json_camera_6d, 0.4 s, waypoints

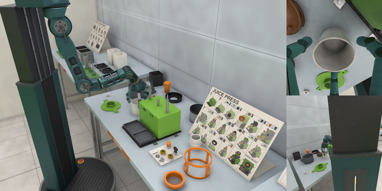R -34 44 1599, 3 88 47, -75 33 -57, 105, tips 0 -61 153, 53 30 153, -53 30 153. Base. Camera 860, -2 -89 -46
{"arm": {"position": [-0.034, 0.044, 1.599], "rotation": [0.656, 0.337, -0.675, -0.754, 0.325, -0.571], "gripper": 0.105, "thumb": [0.000, -0.061, 0.153], "index": [0.053, 0.030, 0.153], "middle": [-0.053, 0.030, 0.153]}, "base": [0.000, 0.000, 0.000]}

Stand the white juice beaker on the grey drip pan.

{"arm": {"position": [-0.034, 0.044, 1.598], "rotation": [0.656, 0.337, -0.675, -0.754, 0.325, -0.571], "gripper": 0.090, "thumb": [0.000, -0.058, 0.153], "index": [0.050, 0.029, 0.152], "middle": [-0.048, 0.029, 0.153]}, "base": [0.000, 0.000, 0.000]}
